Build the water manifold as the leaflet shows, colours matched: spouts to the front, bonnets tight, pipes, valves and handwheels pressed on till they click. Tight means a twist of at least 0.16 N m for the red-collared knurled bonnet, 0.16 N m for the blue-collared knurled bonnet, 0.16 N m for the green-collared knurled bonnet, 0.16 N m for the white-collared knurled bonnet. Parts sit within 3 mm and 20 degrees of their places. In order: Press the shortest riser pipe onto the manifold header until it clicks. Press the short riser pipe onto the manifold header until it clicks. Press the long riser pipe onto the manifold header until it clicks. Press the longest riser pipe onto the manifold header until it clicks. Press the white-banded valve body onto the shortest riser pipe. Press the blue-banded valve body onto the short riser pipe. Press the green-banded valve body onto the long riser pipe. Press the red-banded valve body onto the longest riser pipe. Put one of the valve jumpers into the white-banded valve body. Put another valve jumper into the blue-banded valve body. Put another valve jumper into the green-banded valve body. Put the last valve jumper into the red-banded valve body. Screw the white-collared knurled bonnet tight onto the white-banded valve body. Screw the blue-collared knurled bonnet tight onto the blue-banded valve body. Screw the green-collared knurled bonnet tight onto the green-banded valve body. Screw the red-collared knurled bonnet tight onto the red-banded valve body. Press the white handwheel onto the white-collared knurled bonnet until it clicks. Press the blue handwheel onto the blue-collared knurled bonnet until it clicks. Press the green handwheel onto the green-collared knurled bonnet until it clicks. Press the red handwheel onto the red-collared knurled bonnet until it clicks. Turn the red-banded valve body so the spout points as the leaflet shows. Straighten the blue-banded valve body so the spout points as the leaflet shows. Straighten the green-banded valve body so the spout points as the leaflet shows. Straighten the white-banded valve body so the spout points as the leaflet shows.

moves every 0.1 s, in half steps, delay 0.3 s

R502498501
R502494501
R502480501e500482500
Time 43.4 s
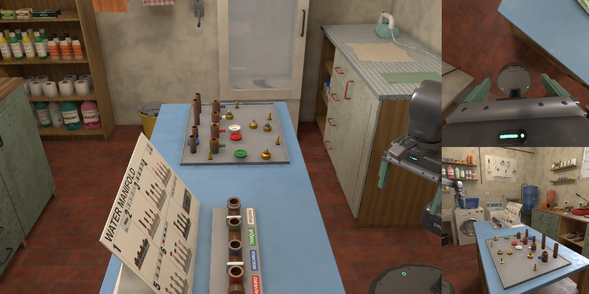C531 R600638416500600500437500578110e677549458

R502464501e500464500
R502450501e502456501
R502448501e502458501
R502454501e500458500
R500458500e500458500
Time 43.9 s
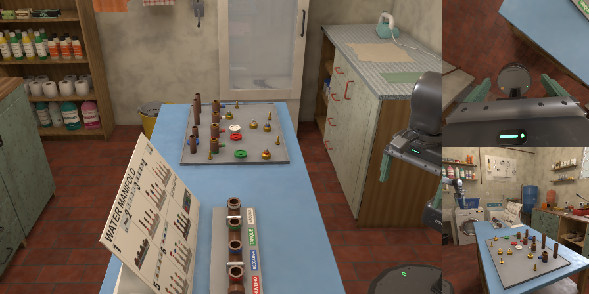C531 R600633416500600500437500578110e677546458

R499462502e498460499
R501474503e496464498
hold
hold
R502500501
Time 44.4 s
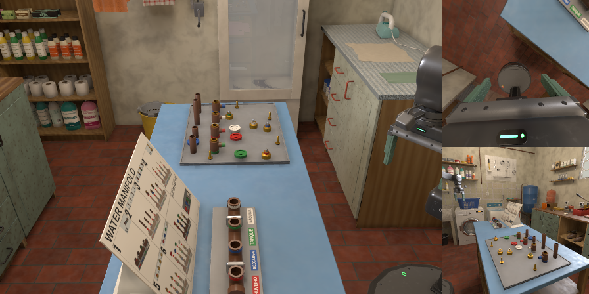C531 R600620416500600500437500578110e677534459

hold
hold
B501499498
B504495490
B509489478
B514482465
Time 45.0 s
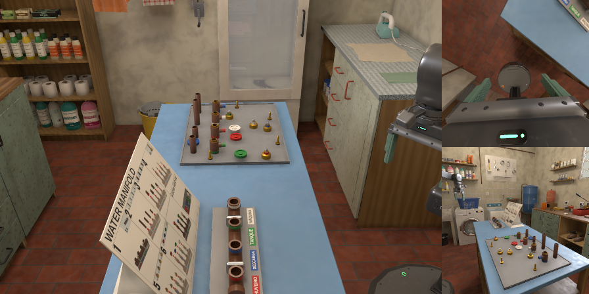C531 R600620417500600500437500578110e677532458

B518476454
B522471444
B524467436
B526464429
B528462425
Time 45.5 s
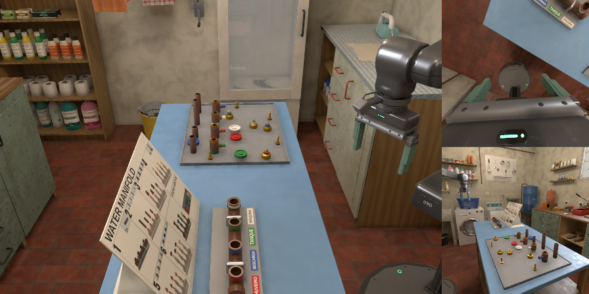C531 R582620432500600500447500585110e666532464

B529460423
B529460423
B528461425
B526464429
B524467436
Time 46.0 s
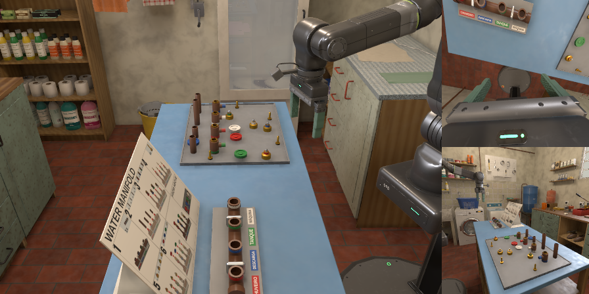C531 R549620477500600500472500596110e639532483

B521471444
B518476454
B514482464
B509489476
B504495489
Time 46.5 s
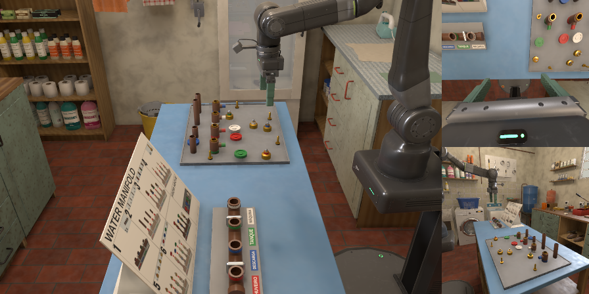C531 R532620519500600500494500600110e620532508

hold
hold
hold
R500500500
hold
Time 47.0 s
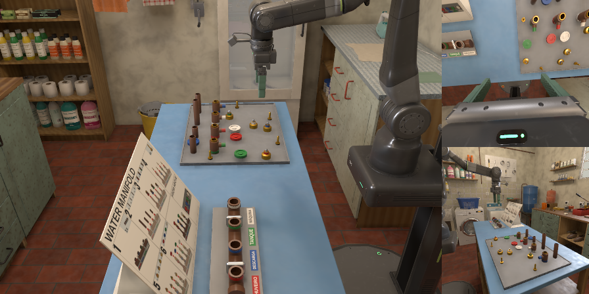C531 R529620534500600500502500600110e615532517

hold
R484502517500500500460
R464508535500500500460
R449528550500500500460
R442544556500500500460
R441554558500500500460
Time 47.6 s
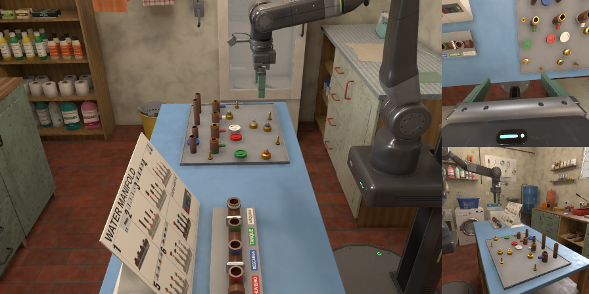C531 R528620535500600500502500600110e613532517

R442556556
R442556556
R442556556
R442558556
R445556555
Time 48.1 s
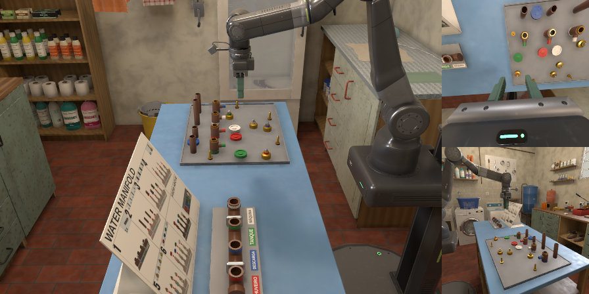C531 R512632549501600499502501600042e594539522

R443556554
R443556554501502503500
R443556554
R444556557
R442556556
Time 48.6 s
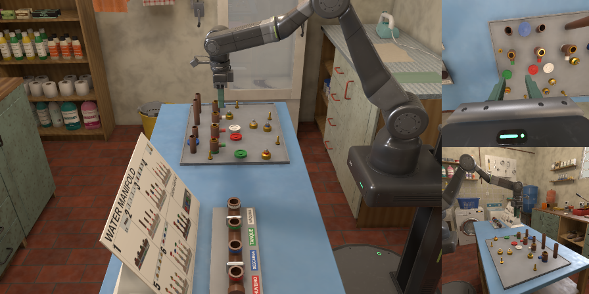C531 R496648565501600499502500600042e574553531

R442556556
R443558554
R447556550
R464542535
R482526518
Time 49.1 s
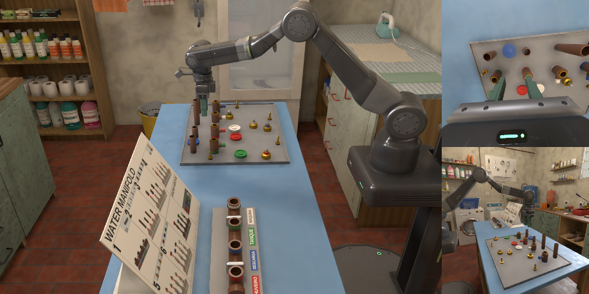C531 R480663580500600500502500600042e557572541

R493510506
hold
hold
hold
hold
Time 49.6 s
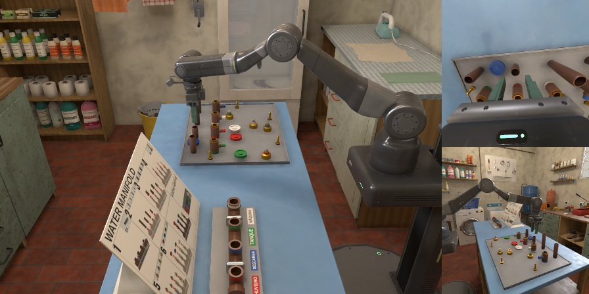C531 R471674589500600500503500600042e549587546

hold
R503496497
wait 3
R501514498
R501530498
R499538497
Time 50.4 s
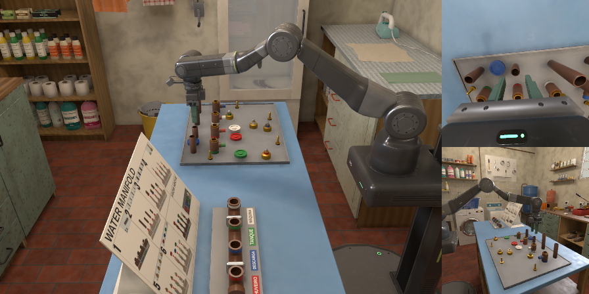C531 R471674589500600500503500600042e549586546

R499536497
R501534498
R503532499
R503528499
R503520499
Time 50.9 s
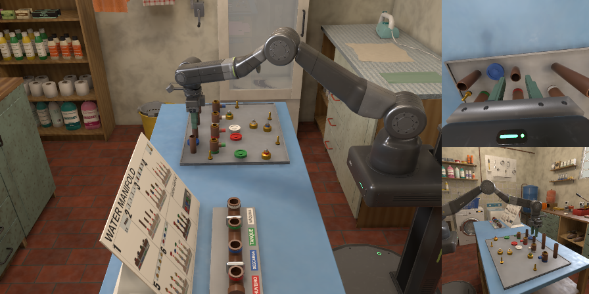C531 R471681589500600500503500600042e547590546

R503510499
hold
hold
R501498498500500500460
R501498498500500500460
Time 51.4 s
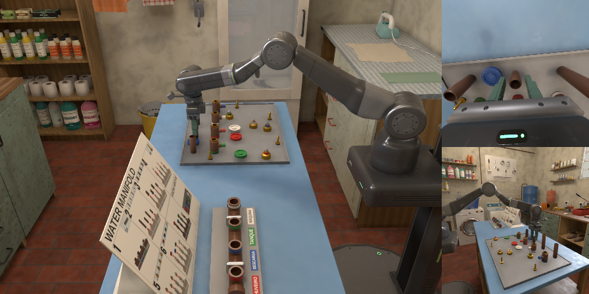C531 R471688589500600500503500600042e546593547

R501498498500500500460
R503498499500500500460
hold
hold
hold
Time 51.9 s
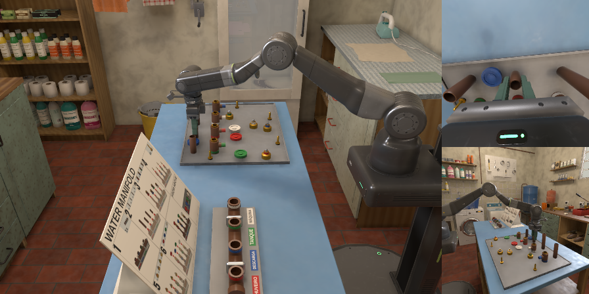C531 R471688589500600500503500600024e546593547

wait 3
R502474496
R502450494
R509436484
R517438470
R529448441
R542460414
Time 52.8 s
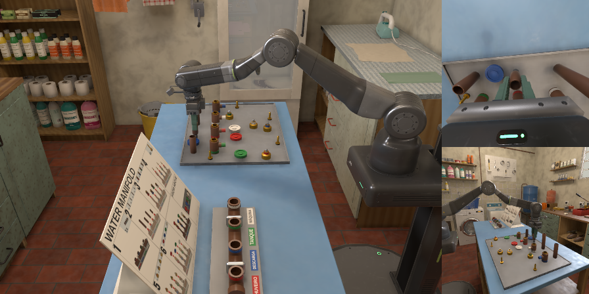C531 R471682588500600500503500600024e547591547

R545468402
R546472400
R542478398
R540482398
R538486397
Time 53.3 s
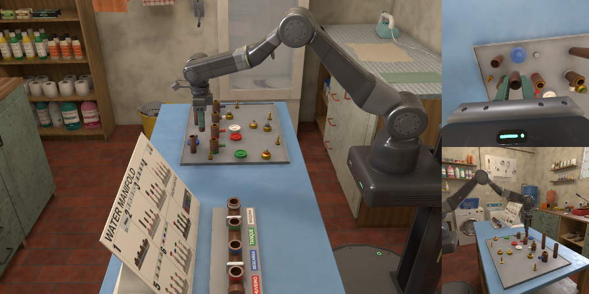C531 R480670569500600500503500600024e555572536

R536486396
R533486394
R531488394
R529488393
R527488392
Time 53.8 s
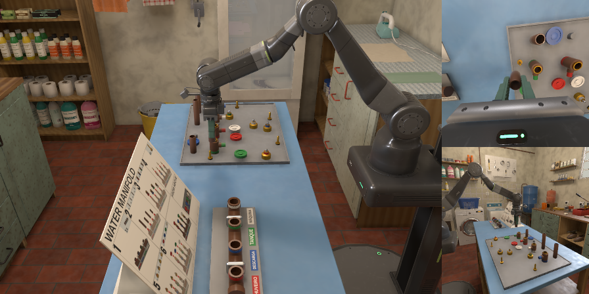C531 R490666541500600500503500600024e565559522

R523488393
R521488392
R516488392
R515488391
R510488392
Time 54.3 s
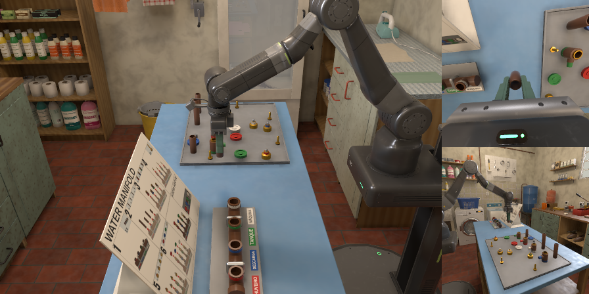C531 R496663512500600500503500600024e572553508

R507488393
R503498393
R503508399
R500516426
R502516460
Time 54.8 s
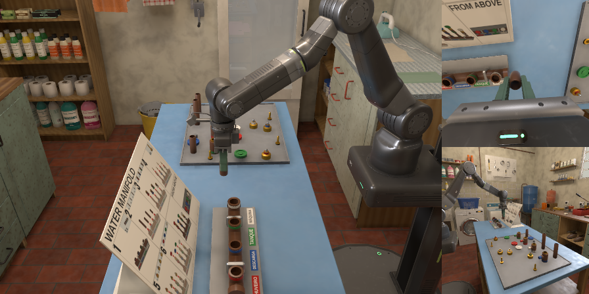C531 R499661485500600500503500600024e576552495

R502508486
hold
hold
R501498503
hold
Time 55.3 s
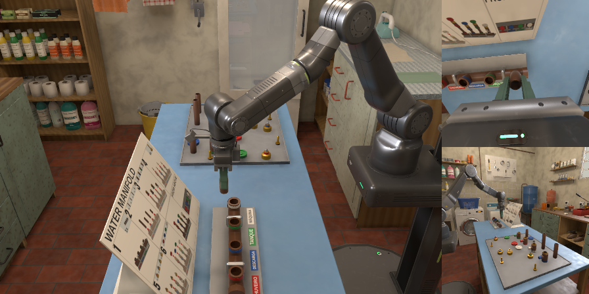C531 R499664468500600500503500600024e575556486

R500500504
hold
R502498505
hold
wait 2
R515508500
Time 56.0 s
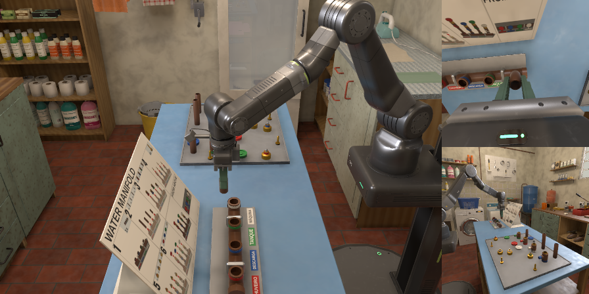C531 R498664469500600500503500600024e575556486

R529518497
R536522496
R534522497
R520522498
R508522501
R502524501
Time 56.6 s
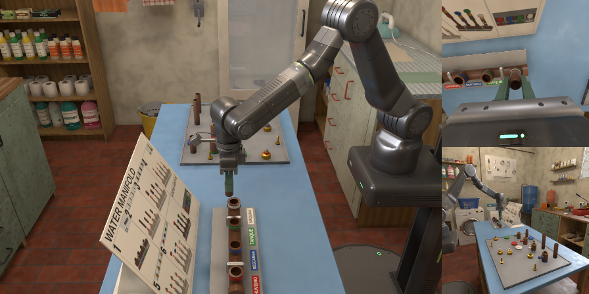C531 R503668468500600500503500600024e577555486

R502524501
R502524501
R503522503
R503512503
R501504503
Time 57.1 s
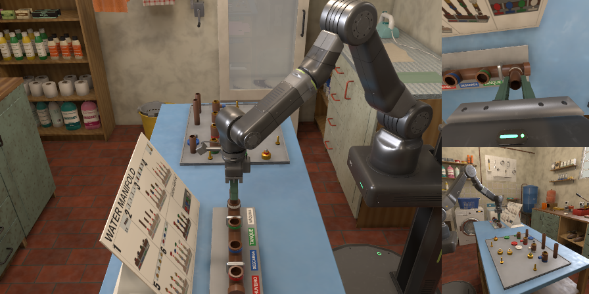C531 R506674468500600500503500600024e575556484

hold
hold
R502508501
R502514501
R502520501
R502526501
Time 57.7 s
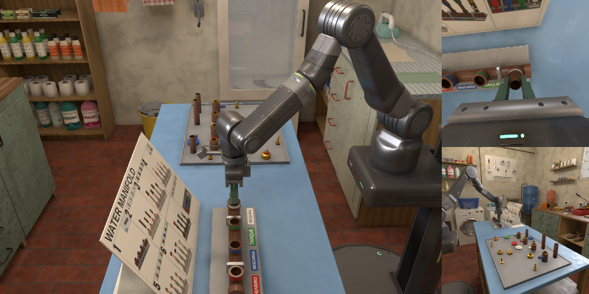C531 R506677468500600500503500600024e574558484

hold
hold
hold
R502518501
R502516501
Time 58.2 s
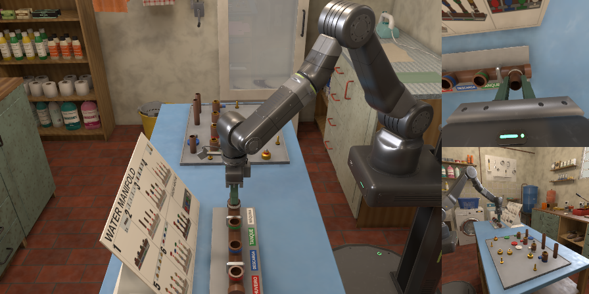C531 R506678468499600500503500600024e573558483

R502514501
R502512501
R502510501
R502508501
hold
hold
R502508501501500498518
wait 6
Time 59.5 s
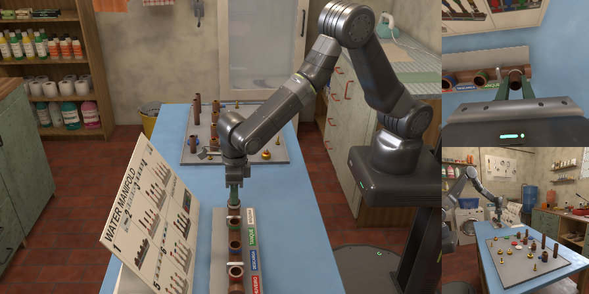C531 R506678468500600500503500600030e574558483

hold
hold
R501486503
R501470503
R502458501
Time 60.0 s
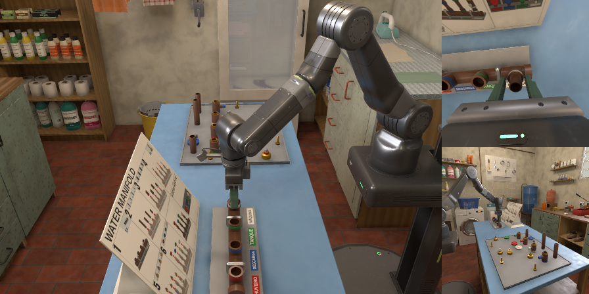C531 R506679468500600500503500600042e573558483

R503452503
R498446514
R489444532
R477458562
R469478587
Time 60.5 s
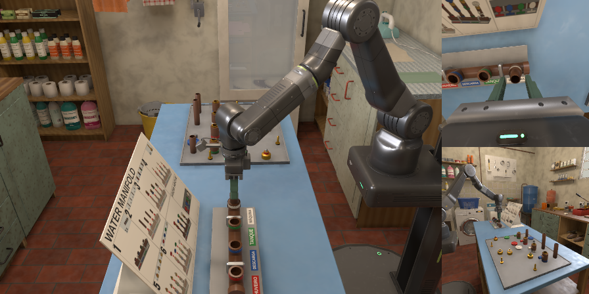C531 R506670468500600500503500600042e577555485

R465494600
R463502601
R464506602
R464506602
R464506602
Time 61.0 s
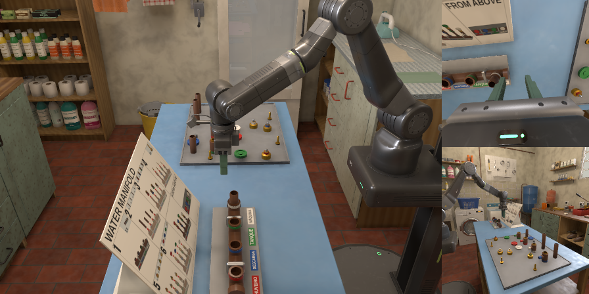C531 R498662488500600500503500600042e576553494

R463506601
R463508600
R463506600500498500500
R463506600
R463506601
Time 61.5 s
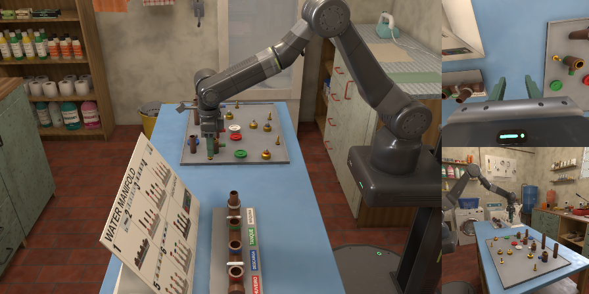C531 R487664516500600500502500600042e567557507

R463508601
R465508600
R466514598
R466518592
R475520565
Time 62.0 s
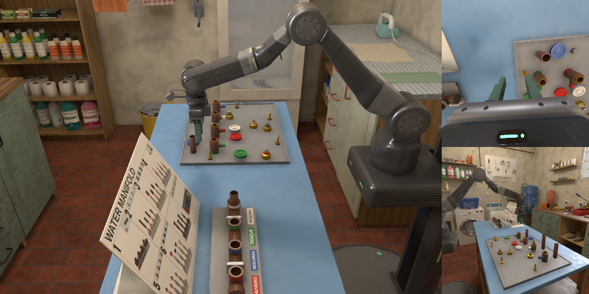C531 R477667543501600499502501600042e558566520

R487518536
R497510514
hold
hold
hold
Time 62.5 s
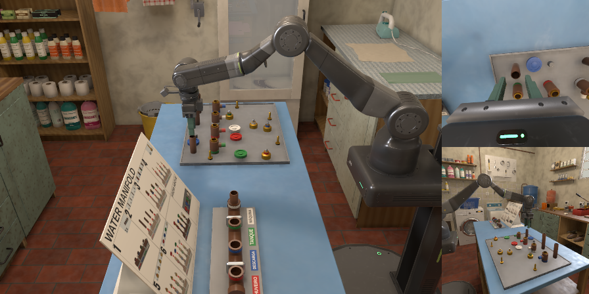C531 R470672561501600499502501600042e551577531

hold
hold
R504498495
hold
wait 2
R501516498
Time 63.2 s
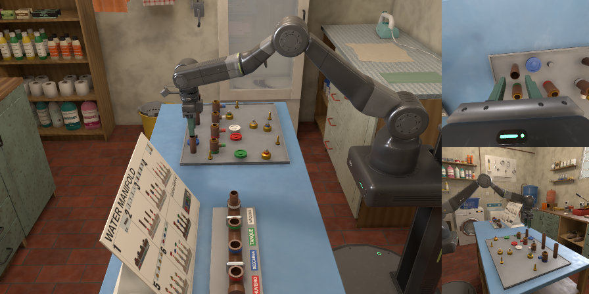C531 R470672561501600500502500600042e551577531

R500538500
R500562500
R502570501
R503554499
R503530499
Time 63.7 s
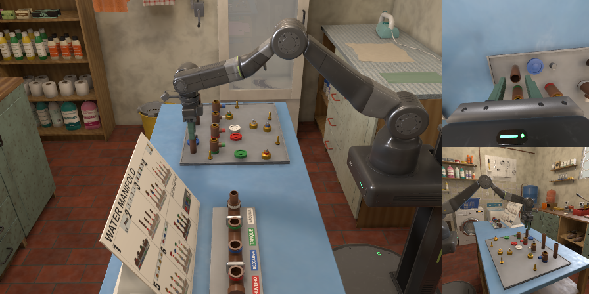C531 R470677561501600500502500600042e549579531

hold
R501502498
hold
R503498499500500500460
R503498499500500500460
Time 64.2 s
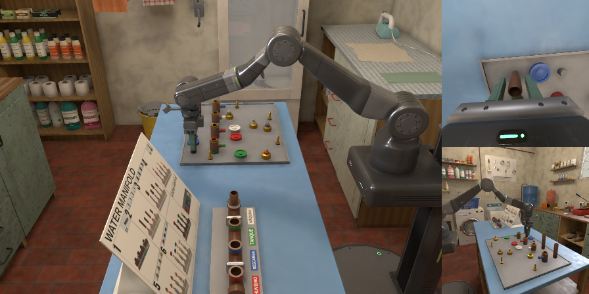C531 R470688561501600500502500600042e546585532

R503498499500500500460
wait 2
R503498499501500503475
hold
R501498498500500500500
R500498500
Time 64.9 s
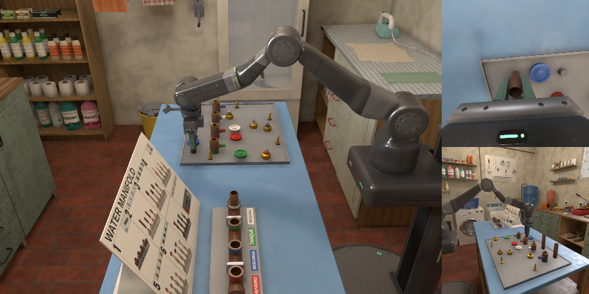C531 R470688560501600500502500600024e546585532

hold
hold
R503498499
hold
hold
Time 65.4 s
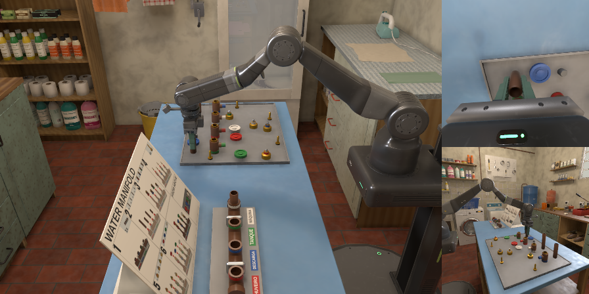C531 R470688561500600500502500600024e546585531

hold
R503474499
R502452496
R504438484
R509440467
R517452433
R522466405
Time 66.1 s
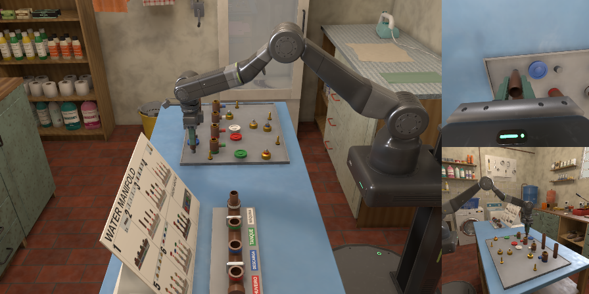C531 R470681560500600500502500600024e548582531

R525478393
R525484391
R525486391
R525486391
R525486391
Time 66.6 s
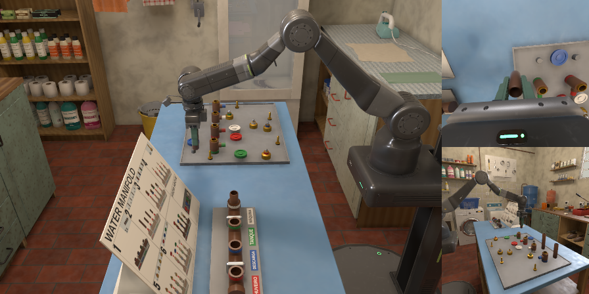C531 R475672539500600500502500600024e554571521

R525486391
R525486393
R525486393
R525484393
R525486391
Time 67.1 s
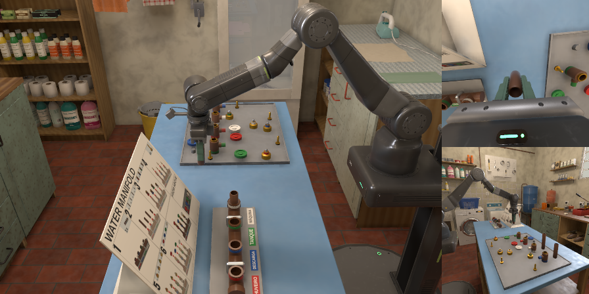C531 R481668509500600500502500600024e561564506

R525486391
R525486393
R526484396
R526486394
R525486393
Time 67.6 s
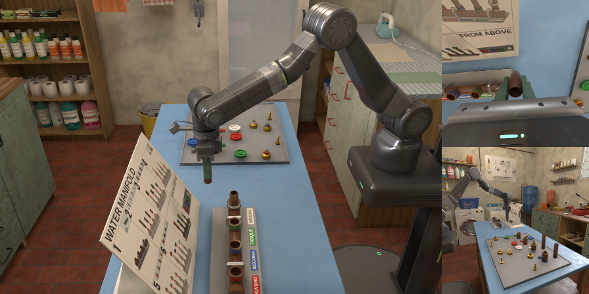C531 R487665480500600500502500600024e567561492

R525486393
R526486394
R525488393
R526498396
R523508401
